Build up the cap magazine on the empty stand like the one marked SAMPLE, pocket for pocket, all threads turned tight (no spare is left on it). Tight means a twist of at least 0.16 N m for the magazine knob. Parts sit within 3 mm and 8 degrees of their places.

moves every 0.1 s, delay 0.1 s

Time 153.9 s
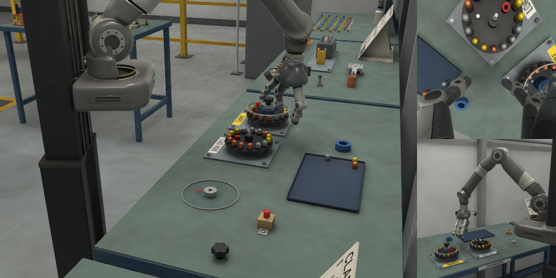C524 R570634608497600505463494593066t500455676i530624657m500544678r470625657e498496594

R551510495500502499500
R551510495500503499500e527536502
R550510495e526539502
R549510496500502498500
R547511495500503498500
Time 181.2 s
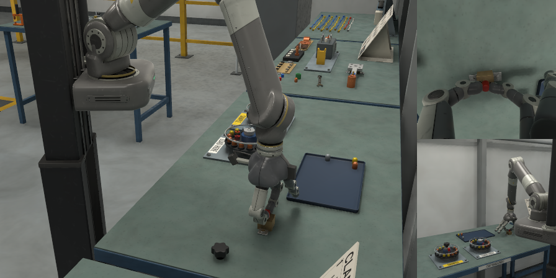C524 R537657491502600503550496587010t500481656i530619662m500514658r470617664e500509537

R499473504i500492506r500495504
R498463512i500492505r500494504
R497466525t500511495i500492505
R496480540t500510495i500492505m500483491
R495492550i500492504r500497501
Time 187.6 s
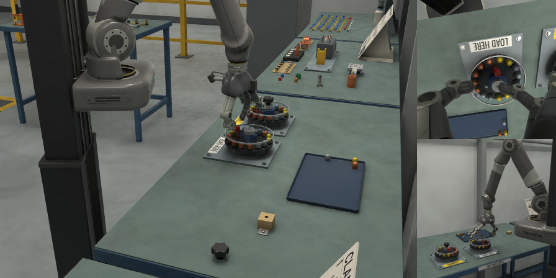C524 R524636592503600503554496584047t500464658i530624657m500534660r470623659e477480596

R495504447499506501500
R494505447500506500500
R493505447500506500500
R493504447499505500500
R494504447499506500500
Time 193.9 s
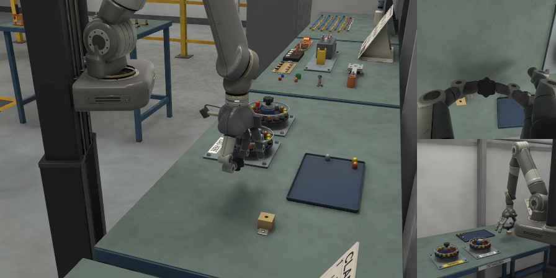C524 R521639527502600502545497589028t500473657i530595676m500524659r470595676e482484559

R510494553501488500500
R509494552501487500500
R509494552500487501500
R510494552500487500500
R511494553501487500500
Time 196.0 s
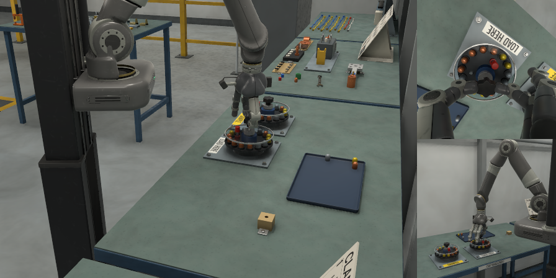C524 R535639599500600504486496599028t500473657i530595676m500524659r470595676e485484592

R500504499
R500503500
hold
R501502500
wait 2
R501501500500509500500
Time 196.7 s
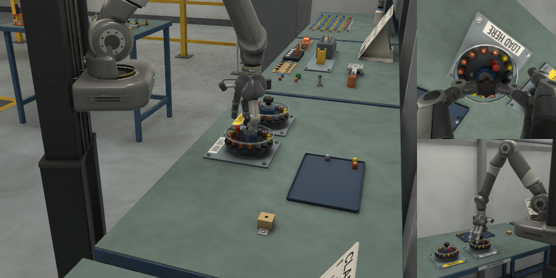C524 R534640599500600504486496599028t500473657i530595676m500525659r470595676e486485592

R501501500500521500500
R501501501500533500500
R501501500500542500500
R501501500500547500500
R501501500500549500500
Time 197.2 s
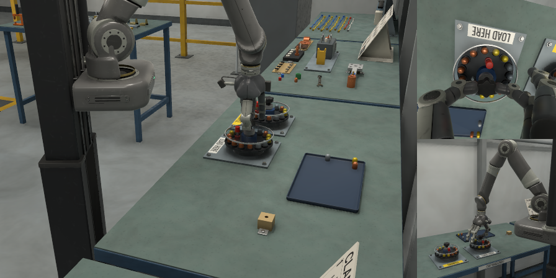C524 R534640599502600504533496594028t500473657i530595676m500525659r470595676e485485596

R501501500500550501500e495504525
R501501500500550501500
R501501500500549500500
R501501499500549500500
R501501499500549500500
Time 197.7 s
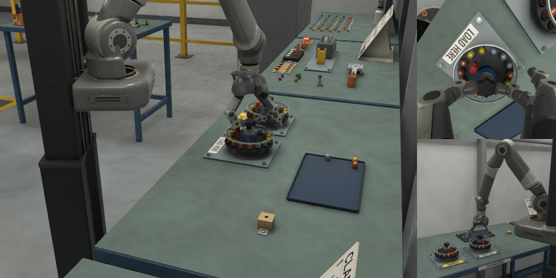C524 R535640599503600501596496528028t500473657i530595676m500525659r470595676e482487608

R500501499499550500500e493511531
R500501499500550500500
R500501500500549500500
R500501499500549500500
R500501499500549500500e494518531
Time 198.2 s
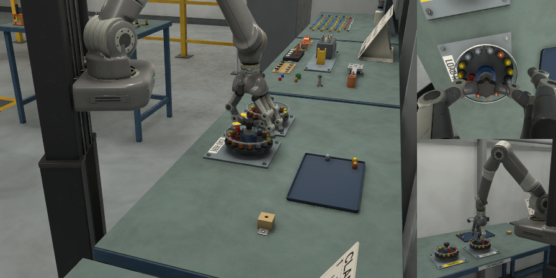C524 R535640599503600498578497438028t500473657i530595676m500525659r470595676e478492623

R499501500500550500500
R499501500500549500500
R499501500500549500500
R499501500500550500500
R499501500500550500500
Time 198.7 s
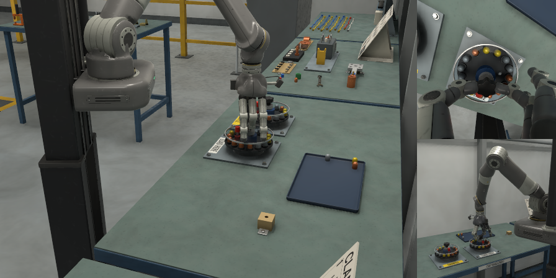C524 R535640599500600497495497400028t500473657i530595676m500525659r470595676e475502639

R499502500500548500500
R499501500500544500500e497524521
R499501501500539500500
R499501501500530500500
R500501501500521500500
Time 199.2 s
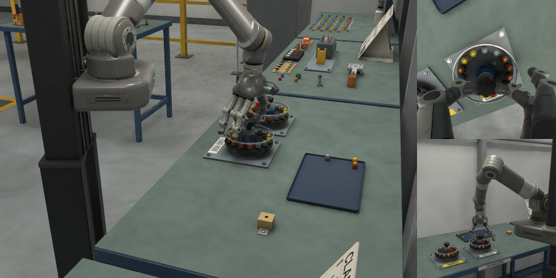C524 R535640598497600498420497440028t500473657i530595676m500525659r470595676e473514650

R500501501500511500500
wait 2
Rt500509496m500485494
Rt500503499m500495499
Rt500499500m500500501
Rt500498500m500501500
Rt500497500m500502500
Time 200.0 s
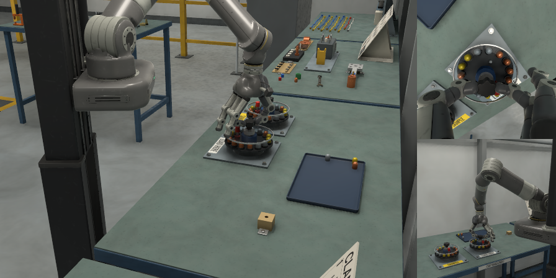C524 R535640598497600499410497457030t500472657i530595676m500526659r470595676e473517652

Rt500496501m500503500
Rt500491502i500514493m500507500r500514493
R500500500500498500500t500494500i500517491m500507500r500520489
R500500500500490500500t500496500i500516490m500504500r500522486
R500500500500480500500i500516489r500515489
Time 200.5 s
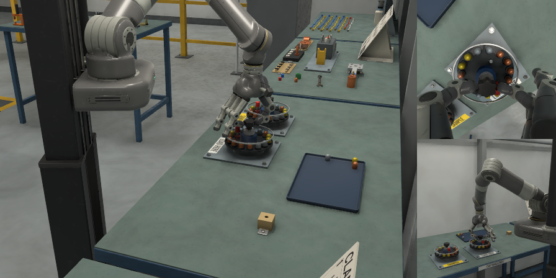C524 R535641599497600498410497456044t500465658i530606671m500533660r470607670e473517652

R500500500500468500500i500513490r500510492
R499500500500458500500i500509493r500506495
R500500499500453500500i500503497
R500500499500452500500i500504496
R500499500500451500500i500503497r500501499
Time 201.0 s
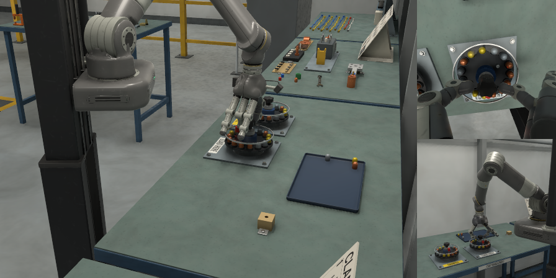C524 R535641599499600497457497410047t500464658i530622659m500534660r470623658e474507644

R499499500500451500500i500504496e503481478
R499500500500451500500
R500500500500452500500
R501499500500452500500
R500499500500451500500
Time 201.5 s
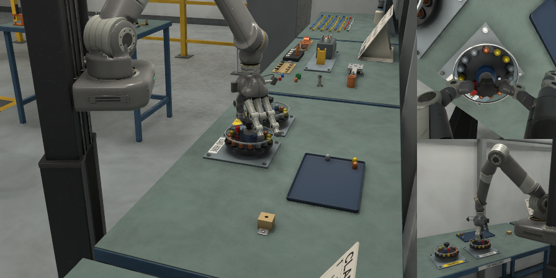C524 R535641599502600497550496413047t500464658i530622660m500534660r470624657e477496630

R499500500500451500500
R499500500500451500500
R500500499500452500500e506491475
R500499499500452501500
R500499500500451501500
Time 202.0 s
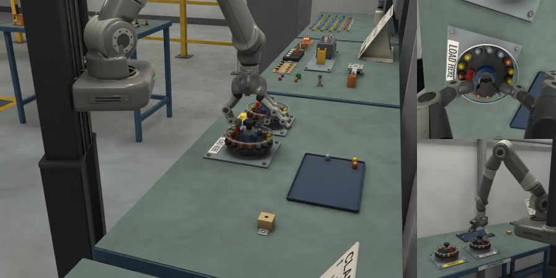C524 R535641599504600499600496492047t500464658i530622660m500534660r470624657e480489614

R500500500501451500500
R500500499501451500500
R500500499500452500500
R500500500500452500500e505498483
R500500500500452500500
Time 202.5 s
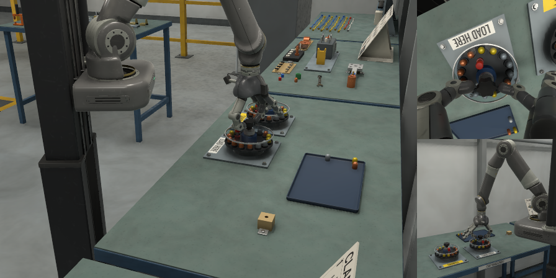C524 R535641599502600502563497577047t500464658i530622660m500534660r470624657e484486600

R500500500500451500500
R500500499500451500500
R500500500500452500500
R501499500500453500500
R501500500500456500500e504501488
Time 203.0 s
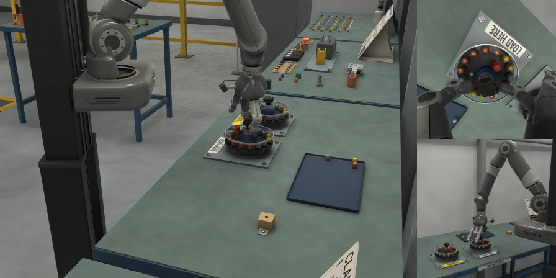C524 R535641599500600503473497596047t500464658i530622660m500534660r470624657e487485590

R500500500500462500500
R499500500500471501500
R500500500500480501500
R500500500500490500500
hold
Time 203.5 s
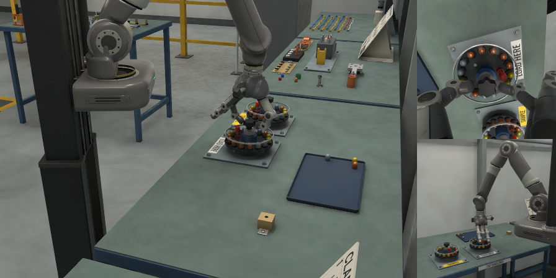C524 R535641599497600502419497559047t500464658i530622660m500534660r470624657e488486585

hold
hold
R500500500500500500500t500503500i500503497m500496500
R500500500500499500500t500511500m500488500
hold
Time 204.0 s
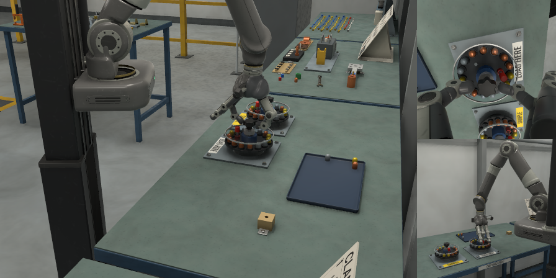C524 R535641599497600502418497557043t500465658i530621660m500532660r470624657e488486585

Rt500502500m500500501
Rt500502499i500502498m500496498r500498502
Rt500507496i500499501m500488493r500493506
Rt500512494i500495504m500481490r500493506
R500500500500502500500i500493505r500492506
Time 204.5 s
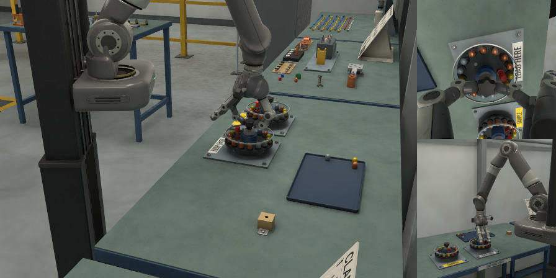C524 R535641599497600502417497556030t500472657i530619662m500525659r470620661e488486585

R500499499500510500500t500512495i500492506m500481491r500492506
R500499500500521500500i500492505r500492506
R500499500500533500500i500492505r500492505
R500499500500543500500t500512495i500493504r500492505e496498514
R500500500500547500500i500492504r500492505
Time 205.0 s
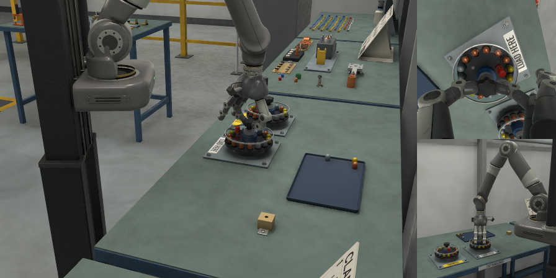C524 R535641599498600503446497584028t500473657i530607670m500525659r470608670e488486587

R500500500500548500500i500493504r500492505
R500499500500549500500i500493503r500494503
R500499500500549500500i500494503e493500520
R500500501500549500500
R500500501500549500500i500497501r500497501
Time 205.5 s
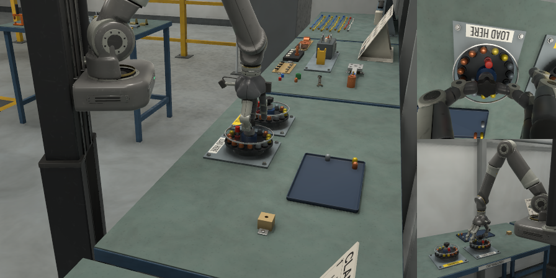C524 R535641599501600503538497592028t500473657i530597676m500525659r470599675e485486596

R500500500500549500500
R500500501500549500500r500496501
R500500501500549500500e492505526
R500500501500549500500
R500500501499548500500
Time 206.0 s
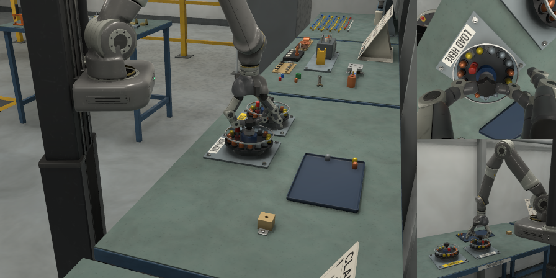C524 R535641598503600501598497521028t500473657i530594676m500525659r470594676e482487608

R500500501499548500500
R500500501500549500500
R500500501500549500500
R500500500500549500500e493515532
R501500500500549500500
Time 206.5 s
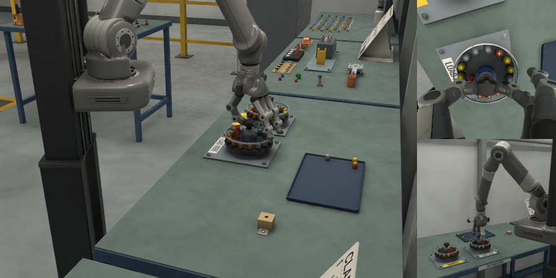C524 R535641598502600498573497432028t500473657i530594676m500525659r470594676e479492623

R501500500499549500500
R501500500499549500500
R501500500500549500500
R501500500500549500500
R500500500500549501500
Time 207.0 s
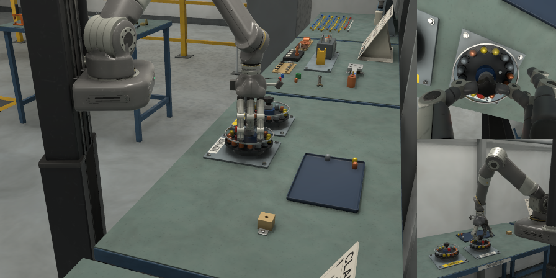C524 R535641599500600497485497401028t500474657i530594676m500525659r470594676e475503639

R500500500500548501500e497525523
R500500500500544500500
R500500500500538500500
R500500499500529501500
R500500499500521501500
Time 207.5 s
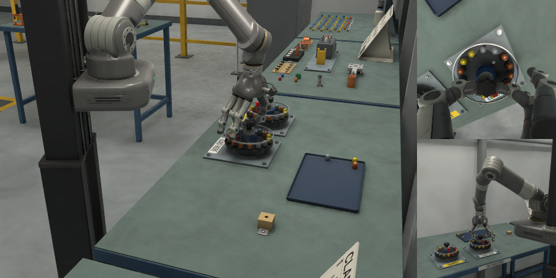C524 R535641599497600499417497445028t500474657i530594676m500525659r470594676e474515650

R500500500500511500500
hold
hold
Rt500509496m500485494
R500500500500499500500t500503499m500494498
Rt500499500m500501500
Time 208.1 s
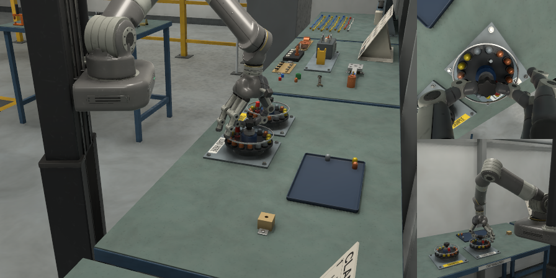C524 R535641599497600499410497457028t500474657i530594676m500525659r470594676e473517652

Rt500498500m500501500
Rt500497500m500502500
Rt500496501m500503500
Rt500491500i500514493m500507500r500514493
R500500499500498500500t500493500i500517491r500517491
R500500499500490500500i500520488m500504500r500520488
